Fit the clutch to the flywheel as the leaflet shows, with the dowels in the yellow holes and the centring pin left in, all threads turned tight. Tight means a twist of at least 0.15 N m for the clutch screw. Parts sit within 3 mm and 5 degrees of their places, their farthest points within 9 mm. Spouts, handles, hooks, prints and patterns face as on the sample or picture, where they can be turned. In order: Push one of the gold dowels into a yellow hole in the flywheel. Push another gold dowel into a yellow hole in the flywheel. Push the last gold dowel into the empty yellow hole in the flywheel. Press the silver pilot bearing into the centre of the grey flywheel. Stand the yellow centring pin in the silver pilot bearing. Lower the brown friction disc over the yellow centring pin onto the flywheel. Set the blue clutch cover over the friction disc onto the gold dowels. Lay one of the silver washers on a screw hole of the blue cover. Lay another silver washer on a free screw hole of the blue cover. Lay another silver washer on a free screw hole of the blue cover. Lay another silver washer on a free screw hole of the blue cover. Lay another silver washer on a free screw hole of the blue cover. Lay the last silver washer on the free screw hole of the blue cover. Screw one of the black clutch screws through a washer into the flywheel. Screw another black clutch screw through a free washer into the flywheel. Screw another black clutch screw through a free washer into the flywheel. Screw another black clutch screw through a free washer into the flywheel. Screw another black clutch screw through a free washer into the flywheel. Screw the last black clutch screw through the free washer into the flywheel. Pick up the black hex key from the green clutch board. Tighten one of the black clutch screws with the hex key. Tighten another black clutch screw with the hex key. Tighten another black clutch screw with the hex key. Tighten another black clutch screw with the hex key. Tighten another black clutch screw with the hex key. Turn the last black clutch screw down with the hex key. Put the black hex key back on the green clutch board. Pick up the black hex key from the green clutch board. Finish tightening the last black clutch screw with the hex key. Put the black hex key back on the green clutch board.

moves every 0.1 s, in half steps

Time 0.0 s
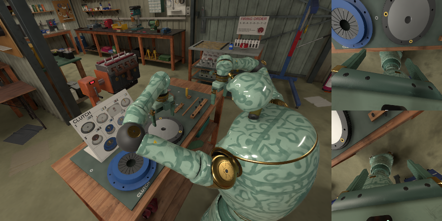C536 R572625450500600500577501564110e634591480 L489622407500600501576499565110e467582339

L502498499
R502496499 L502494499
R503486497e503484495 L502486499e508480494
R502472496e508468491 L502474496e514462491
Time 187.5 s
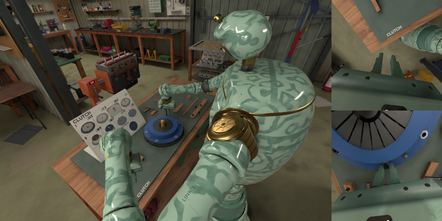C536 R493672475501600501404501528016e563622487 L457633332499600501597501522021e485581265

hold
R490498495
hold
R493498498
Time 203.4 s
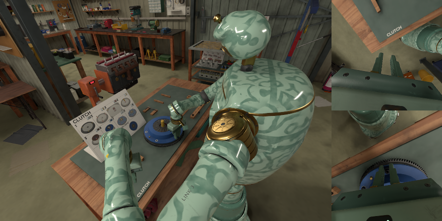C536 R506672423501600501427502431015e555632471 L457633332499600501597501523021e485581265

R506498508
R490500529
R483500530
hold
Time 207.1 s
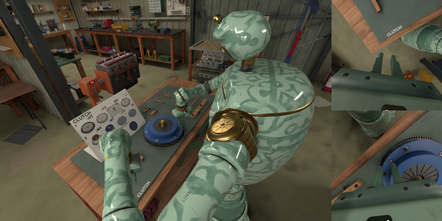C536 R517662441500600500412500453024e565624487 L457633332499600501597500523021e485582264

R563500581502538499500e592474550
R563500581500536497500e596468545
R561502579499536498500e599462540
R560504580500538500500e598456533
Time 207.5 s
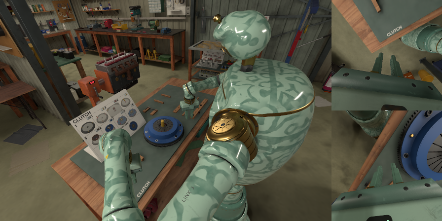C536 R530662459500600500402500479024e587617497 L457633332499600501597500523021e486581264

R560506580502538499500
R561510579502536499500
R561514579500536500500
R559516576500534500500
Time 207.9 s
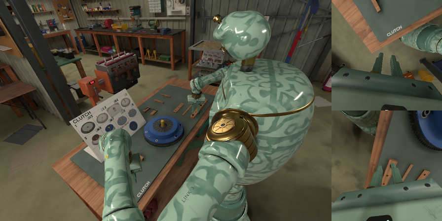C536 R542664474500600501400500504024e608602503 L457633332499600501597500523021e485582264

R554516570502532499500
R541514555500526500500
R527510538500518500500
R514504517
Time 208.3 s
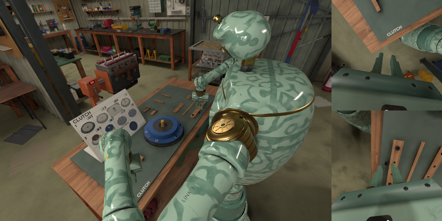C536 R552667487500600501403500524024e616586504 L457633332499600501597500523021e485582264

R505500503500502500500
hold
R500500500
R500502500
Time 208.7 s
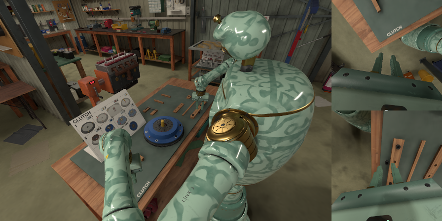C536 R552667487500600501403500524024e616585505 L457633332499600501597500523021e485582264

R500516500
R499528498
R499530498
R500528500
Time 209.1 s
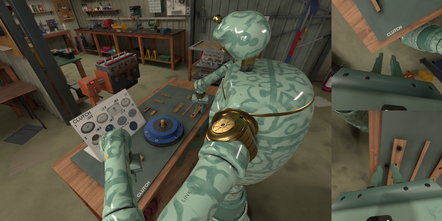C536 R552672487501600501403500524024e616589504 L457633332499600501597500523021e485582264

R502520499
R502512499
hold
hold
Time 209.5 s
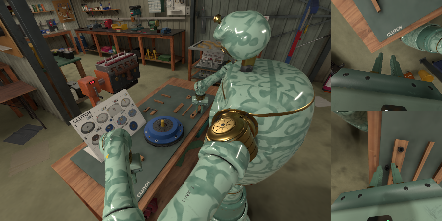C536 R552675487500600501403500524024e616592503 L457633332499600501597500523021e485582264

R500500500500500500476
hold
hold
hold
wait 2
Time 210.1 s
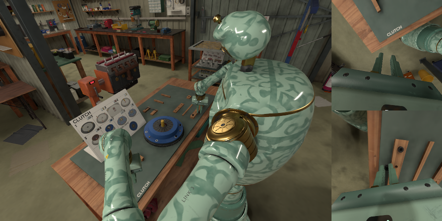C536 R552675487501600501403500524011e616592503 L457633332499600501597500523021e485582264

R500488500
R500474500
R493464498500498500500
R482458494500494500500
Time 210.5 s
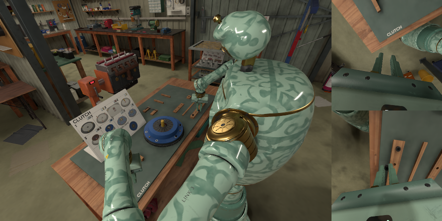C536 R551671487500600501403500524011e616589504 L457633332499600501597500523021e485582264

R455460491500486500500
R427466485500478500500
R409472479500472500500
R403474477500470500500
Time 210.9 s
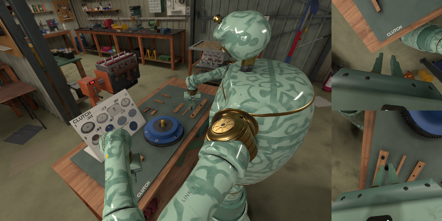C536 R534662483501600500400501506011e606602503 L457633332499600501597501523021e485582264

R403478477500470500500
R403480477501468502500
R403484477501468502500
R403486477501470502500
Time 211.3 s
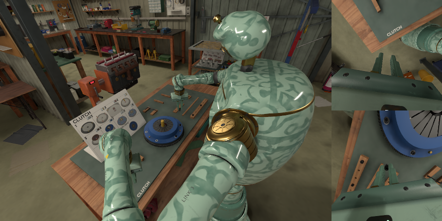C536 R512659478501600500402501482011e583612500 L457633332499600501597501523021e485582264

R403488477501470502500e401522466
R401492476500470500500
R401496476500470500500
R403498477501468502500
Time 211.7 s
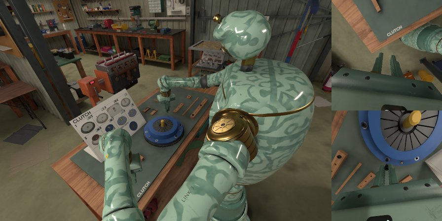C536 R493657474502600500407502462011e560615491 L457633332499600501597501523021e485581264

R403502477500468503500
R405506478500470503500
R416512481500474503500
R433520486501480504500
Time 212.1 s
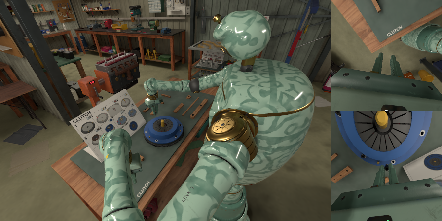C536 R472658469502600500419502442011e542614479 L457633332499600501597500523021e485581264

R459530492503488503500
R483534499501494502500
R496524501
hold
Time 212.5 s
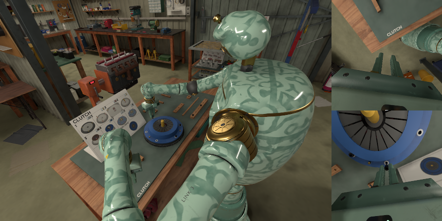C536 R466664468501600501423501436011e537615473 L457633332499600501597500523021e485581264

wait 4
R501500502
hold
hold
hold
R501506502
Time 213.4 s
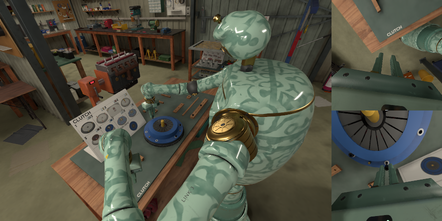C536 R466664468501600501423501437011e537615473 L457633332499600501597500523021e485581264

R501512502
R502514499
R500512500
R501508502
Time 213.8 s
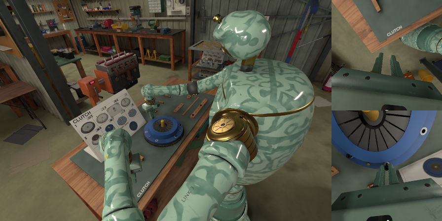C536 R466667469501600501423501437011e538616473 L457633332499600501597500523021e485581264

R502504499
R502506499
R502508499
R500510500
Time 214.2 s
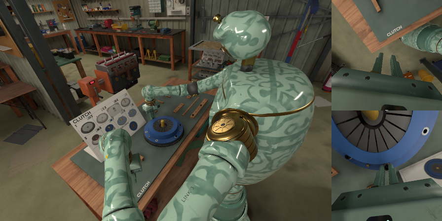C536 R466669469501600501423501437011e538617472 L457633332499600501597500523021e485581264

R500510500
R502508499
R503504500
R501502502
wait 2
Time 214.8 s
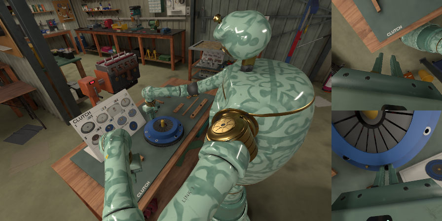C536 R466670469501600501423501437011e538617472 L457633332499600501597500523021e485581264

hold
R501502502500500500510
hold
R499502508
R494496524
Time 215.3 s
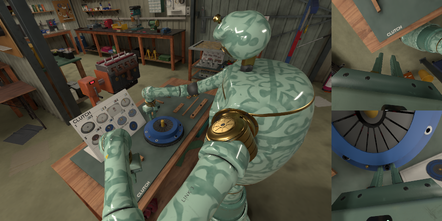C536 R466671469501600501423501437021e538617472 L457633332499600501597500523021e485582264

R490494522
R487496506500500500492
R493498485
R509498467
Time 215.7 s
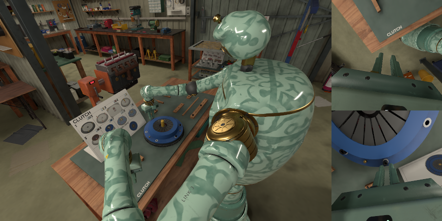C536 R464670471501600501423501436014e536615471 L457633332499600501597500523021e485581264

R521500469
R520500483
R508500509
R492500531
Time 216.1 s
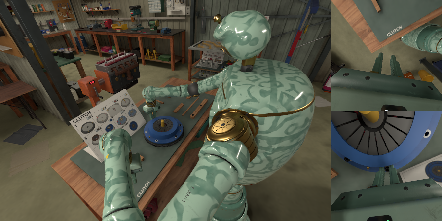C536 R467670468501600501423501436014e538617472 L457633332499600501597500523021e486581264

R483500533
R484500516
R496500493
R510498468501500502500
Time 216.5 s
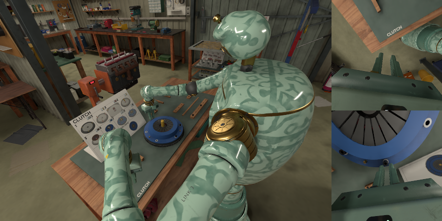C536 R464670471501600500423501437014e536615471 L457633332499600501597500523021e485581264

R520500470
R518500485
R508500509
R493500532
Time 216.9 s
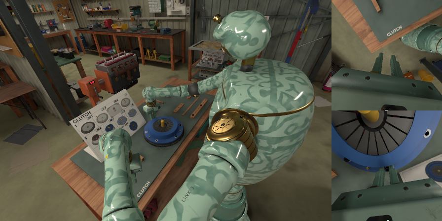C536 R467671468500600501423501436014e539618472 L457633332499600501597500523021e486581264

R484500534
R484500516
R496500493
R510498468
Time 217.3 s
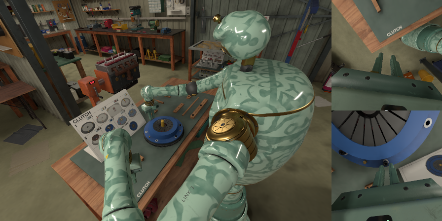C536 R464671471500600501423501437014e536616471 L457633332499600501597500523021e485581264

R520498470
R518498485
R506500510
R492502531
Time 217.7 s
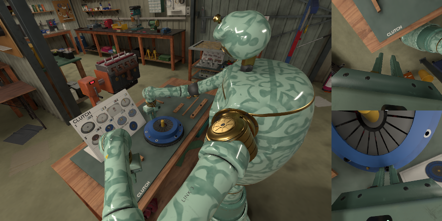C536 R467671468500600501423501436014e539618472 L457633332499600501597500523021e486581264

R484500534
R486500517
R496500493
R510498468
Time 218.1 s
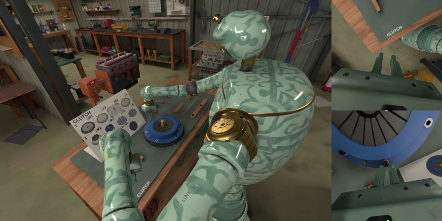C536 R464671471500600500423501437014e536616471 L457633332499600501597500523021e485581264

R518498469
R517500486e517516501
R506500510
R493500532
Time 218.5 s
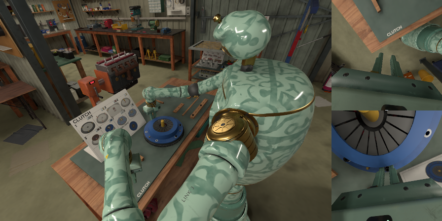C536 R467671468500600501423501436014e539618471 L457633332499600501597500523021e486581264

R486500533
R484500516
R496500493
R511500467
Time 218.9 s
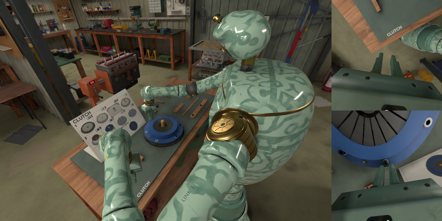C536 R464671471500600500423501437014e536616470 L457633332499600501597500523021e485581264

R520500470
R517498486
R506498510
R493500532
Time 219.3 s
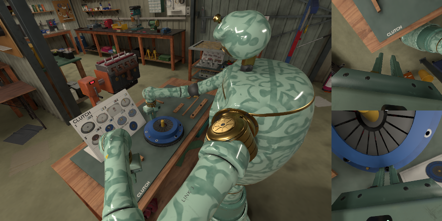C536 R467671468500600501423501436014e539618471 L457633332499600501597500523021e486581264

R486500533
R484500516
R495500494
R510500468
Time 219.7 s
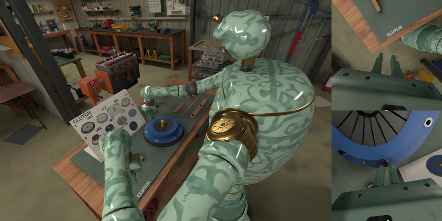C536 R464671471500600500423501437014e536616470 L457633332499600501597500523021e485581264

R521500469
R518500485
R506500510
R493500532
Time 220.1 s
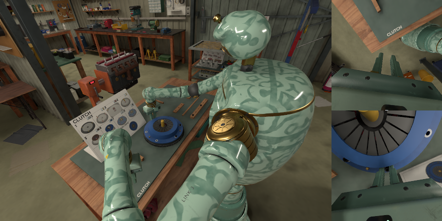C536 R467671468500600501423501436014e539619471 L457633332499600501597500523021e486581264

R486500533
R486500517
R495500494
R510498468
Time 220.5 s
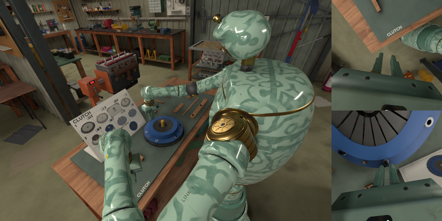C536 R464671471500600500423501437014e536616470 L457633332499600501597500523021e485581264

R520498468
R518498485
R506500510
R493502532
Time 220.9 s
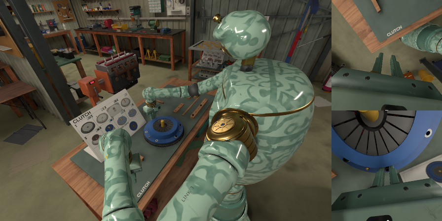C536 R467671468500600501423501436014e539619471 L457633332499600501597500523021e486581264

R484500534
R486500517
R496500493
R510498468
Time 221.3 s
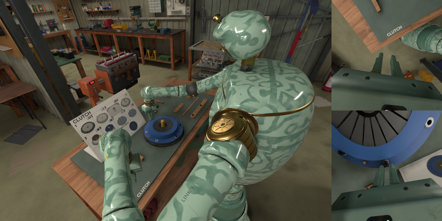C536 R464672471501600500423501437014e536616470 L457633332499600501597500523021e485581264

R518498469
R518498485
R506500510
R493502532
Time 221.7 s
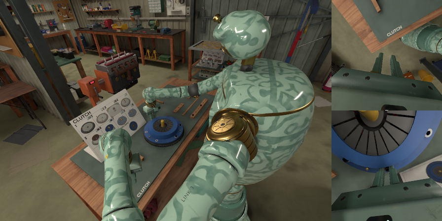C536 R467672468500600501423501436014e539619471 L457633332499600501597500523021e486581264

R486500533
R486500517
R495500494
R510498471
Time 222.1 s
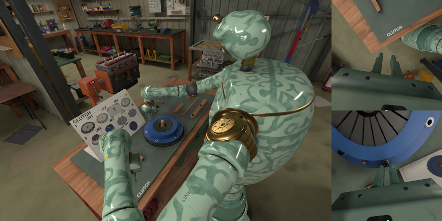C536 R464672471501600500423501437014e536616470 L457633332499600501597500523021e485581264

R517498470
R509498479
hold
hold
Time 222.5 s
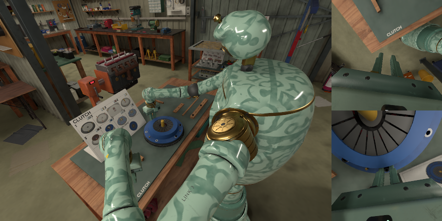C536 R467672468501600502423502437015e538618470 L457633332499600501597500523021e485581265

hold
R498498501498500501507
R500496506498500501510
R502478509
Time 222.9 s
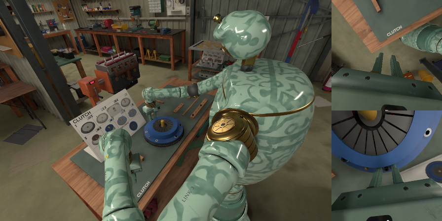C536 R466671468500600501423501436025e538618471 L457633332499600501597500523021e486581264

R509460508500502500500
R526456512500508500500
R545462519500514500500
R570476530499520498500
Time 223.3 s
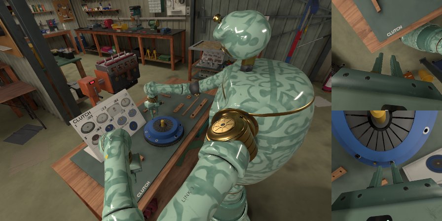C536 R470664470500600501420501440025e543618477 L457633332499600501597500523021e485581264

R589490540499524498500
R597494544499528498500
R598494545499528498500e592502553
R597496544499528498500e594498546
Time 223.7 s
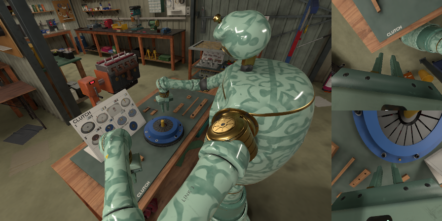C536 R492661480500600501409500458025e562619489 L457633332499600501597500523021e486581264

R599498542499528498500
R600500544499528498500
R597502544499528498500
R597506544499528498500
